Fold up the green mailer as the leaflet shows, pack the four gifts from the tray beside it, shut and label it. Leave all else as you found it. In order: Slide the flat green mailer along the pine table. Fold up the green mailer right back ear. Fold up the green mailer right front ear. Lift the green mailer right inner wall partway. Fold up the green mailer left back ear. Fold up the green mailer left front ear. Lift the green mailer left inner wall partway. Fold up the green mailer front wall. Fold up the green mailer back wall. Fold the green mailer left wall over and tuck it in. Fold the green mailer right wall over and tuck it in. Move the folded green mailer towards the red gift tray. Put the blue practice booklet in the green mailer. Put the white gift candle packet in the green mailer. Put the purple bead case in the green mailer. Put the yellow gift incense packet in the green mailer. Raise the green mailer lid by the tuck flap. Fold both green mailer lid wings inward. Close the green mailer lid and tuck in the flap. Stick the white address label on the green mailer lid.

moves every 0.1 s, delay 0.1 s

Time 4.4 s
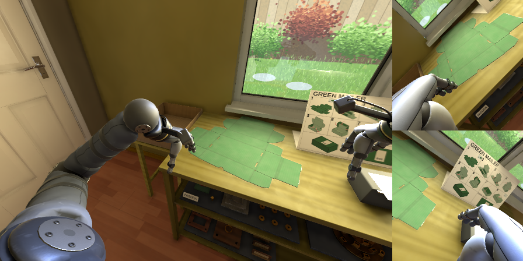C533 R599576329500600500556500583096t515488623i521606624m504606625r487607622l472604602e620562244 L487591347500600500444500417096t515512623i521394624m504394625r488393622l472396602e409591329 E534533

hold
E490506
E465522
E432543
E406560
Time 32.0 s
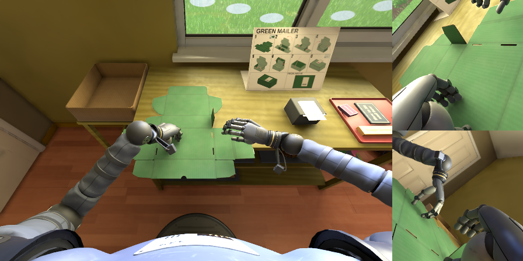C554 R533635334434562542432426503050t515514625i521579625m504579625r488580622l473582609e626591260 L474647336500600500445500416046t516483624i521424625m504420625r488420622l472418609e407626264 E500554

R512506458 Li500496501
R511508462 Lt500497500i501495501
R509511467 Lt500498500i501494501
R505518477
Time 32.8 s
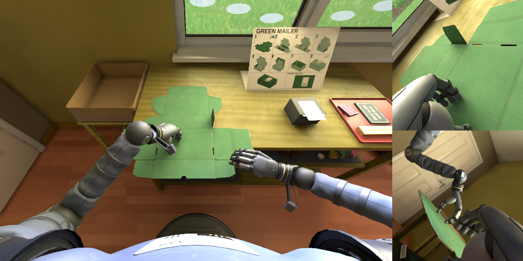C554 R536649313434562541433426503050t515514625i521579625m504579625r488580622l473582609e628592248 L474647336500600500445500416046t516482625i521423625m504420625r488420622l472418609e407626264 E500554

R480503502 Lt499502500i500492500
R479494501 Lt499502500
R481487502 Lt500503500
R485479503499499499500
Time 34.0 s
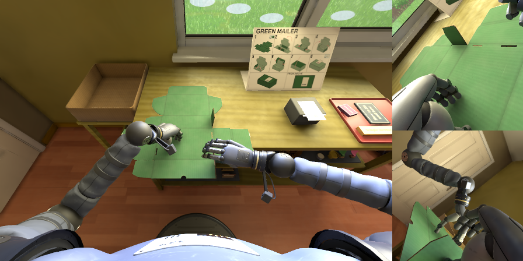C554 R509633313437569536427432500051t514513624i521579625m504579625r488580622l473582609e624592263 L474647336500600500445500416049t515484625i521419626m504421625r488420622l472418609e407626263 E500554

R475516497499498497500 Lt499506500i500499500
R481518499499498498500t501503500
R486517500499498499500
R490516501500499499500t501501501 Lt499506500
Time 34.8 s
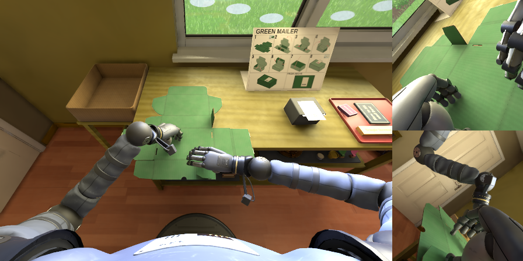C554 R498642312439572533424435499044t514520624i521579625m504579625r488580622l473582609e616599271 L474647337501600501446501416054t514489624i521419625m504421625r488420622l472418609e407626263 E500554

R506491502500501501500t502492501 Lt501493500i500503500m500501500
R512485501501502502500t502491501 Lt501486499i500506500m500503500
R516481501501502503500t501494500 Lt501480497i500509499m500504499
R519483502
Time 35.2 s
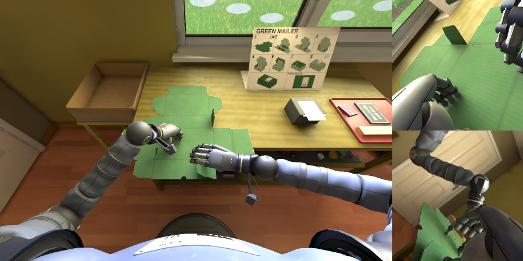C554 R503636312438570535425434500052t516512625i521579625m504579625r488580622l473582609e621596267 L474647337500600500445500416047t515483624i521419625m504423625r488420622l472418609e407626264 E500554

R520487503500501502500t500498500 Lt501488499m500501500
R517491503500502502500t499501500 Lt500512502i500501501m500496501
R512494501500501502500t499503500
R506497501 Lt499517502m500495501
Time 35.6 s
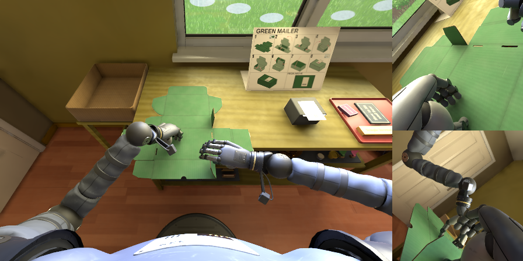C554 R511631313436568536427431501052t516512625i521579625m504579625r488580622l473582609e625591261 L474647337501600501446501416039t516475623i521420625m504423625r488420622l472418609e407626263 E500554

Lt499515502
R499501501 Lt499514501m500497500
Lt499514501m500498501
Lt499514500
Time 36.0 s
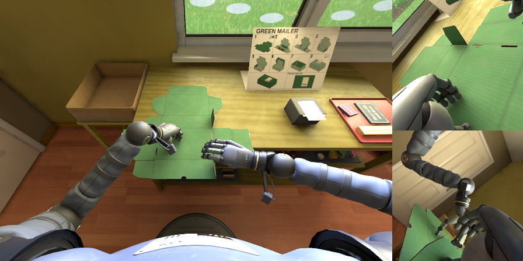C554 R511631313436568536427431501051t515513625i521579625m504579625r488580622l473582609e625591261 L474647337501600500446501416049t515484624i521420626m504420625r488420622l472418609e407626263 E500554

hold
R505501502500501501500 Lt499510500
R516501504501502502500
R528502507501503503500 Lt500502501
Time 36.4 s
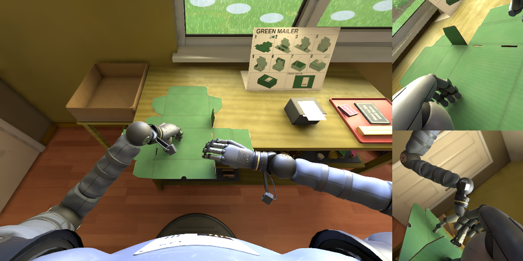C554 R514631313436567537428430501051t515514625i521579625m504579625r488580622l473582609e627591258 L474647337501600501445501416057t515492624i521420626m504420625r488420622l472418609e407626263 E500554

R539502510501504505500 Lt500501501
R545503512501504505500 Lt500499501
R546505514 Lt500499500i499501500m500501500
R545505516 Lt500498500
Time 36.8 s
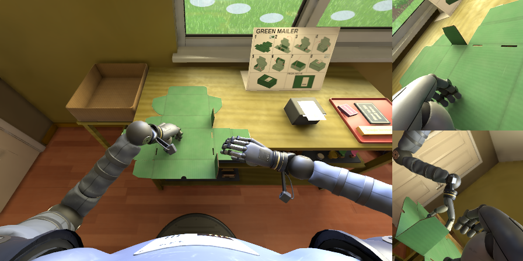C554 R533632318434562541433426504051t515514625i521579625m504579625r488580622l473582609e631585250 L474647337500600500445500416057t515491625i521420626m504419625r488420622l472418609e407626264 E500554

R545505517500500500500 Lt500497500i499502500
R545506516 Lt500495500
R544507515 Lt500494500
R535512513 Lm500502501
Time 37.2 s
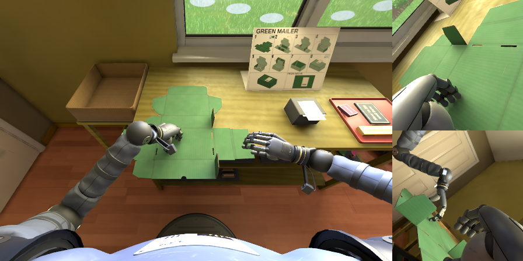C554 R554635325433562541433426503051t515514625i521579625m504579625r488580622l473582609e633580249 L474647337500600500445500416057t514491625i521420626m504419625r488420622l472418609e407626264 E500554

R522520510 Lt501492499
R510528506 Li500503499
R501533503 Lt501491499m501503500
R493530501 Lt501493499
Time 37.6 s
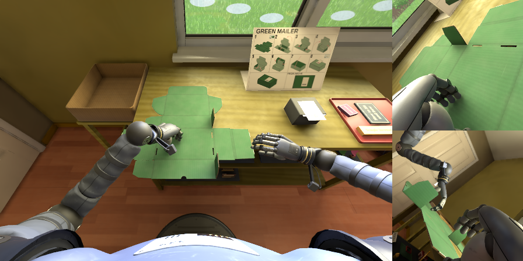C554 R560646327433562541433426503051t515514625i521579625m504579625r488580622l473582609e630587252 L474647336500600500445501416053t515488624i521422625m504419625r488420622l472418609e407626263 E500554

R485520501 Lt501492500
R479509501 Li501499501m500504501
R475501501
R478493501 Lt500493500m500505501
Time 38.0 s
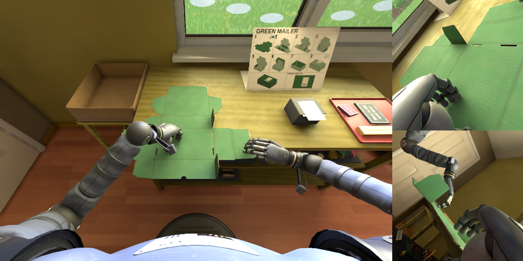C554 R551651327433562541433426503051t515514625i521579625m504579625r488580622l473582609e627592253 L474647337500600500445500416050t515486624i521422625m504419625r488420622l472418609e407626264 E500554

R485485501 Li500498501
R492478501
R493473501 Li500497500m499505500
R492469501 Lm499505500
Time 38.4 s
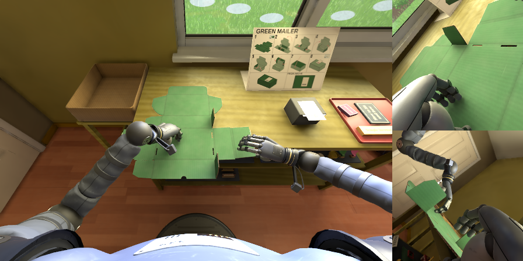C554 R547642327434562541433426504051t515513625i521579625m504579625r488580622l473582609e629588252 L474647337500600501445501416048t515484624i521423626m504419626r488420622l472418609e407626263 E500554

R489467501t500502499 Li501496500m499506500
R485466501
R481467502 Lt500496500i501497500
R478469502 Lt500497500i501497500
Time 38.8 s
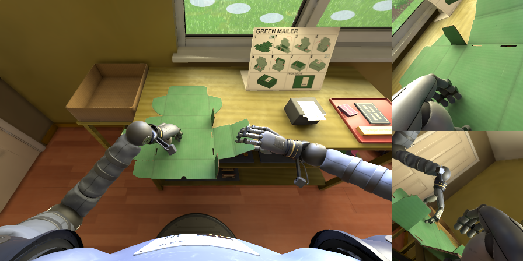C554 R540627327434562541433426504051t515513624i521579625m504579625r488580622l473582609e631582252 L474647336500600500445500416049t515484624i521421625m504420625r488420622l472418609e407626264 E500554

R475472501t499503500
R471476501 Lt501497500i500498500m501506500
R467481501 Lt501497500
R467485501
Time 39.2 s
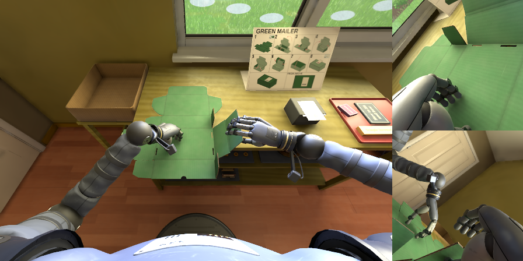C554 R530617327434562541433426504050t515514624i521579625m504579625r488580622l473582609e631581255 L474647337500600500445500416050t515484624i522419625m504420625r488420622l472418609e407626264 E500554

R469487502 Lt500498500i499500500
R481493502
R501501501 Li499501501
R520509500t500503501 Lt500498500m500505500
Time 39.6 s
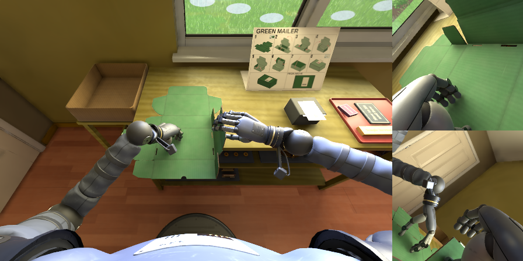C554 R521613327434562541433426504050t514515624i521579625m504579625r488580622l473582609e629584260 L474647336500600500445500416050t515485624i521419625m504421625r488420622l472418609e408626264 E500554

R533514500t501502501 Lt500499500i499502500
R536520498 Li500502500m500501500
R533525494 Li500503500m500496500
R526524493500500500500t501500500 Lt501500500m500495500
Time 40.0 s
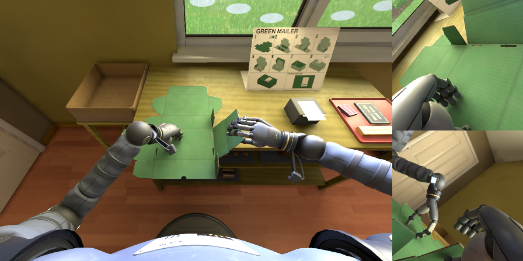C554 R536621326433562541433426503048t515516625i521579625m504579625r488580622l473582609e632580252 L474647336500600500445500416047t515484624i521419625m504425625r488420622l472418609e407626263 E500554

R518518495t501499499 Li500504500m500495500
R511511498 Lt501501500m500496500
R504506499
Rt500499500 Lt501501501i500505501
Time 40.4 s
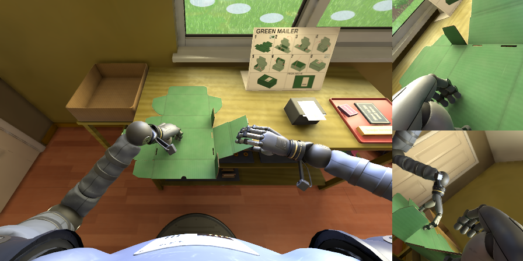C554 R541626324433562542433426503049t515515624i521579625m504579625r488580622l473582609e632580250 L474647337501600500445501416050t515485624i521419625m504420625r488420622l472418609e407626263 E500554

Li500505500m499499501
hold
R499499496 Lm500501500
R498497487 Li500505500
R496495480500501499500 Lt501501500i500505500m500501500
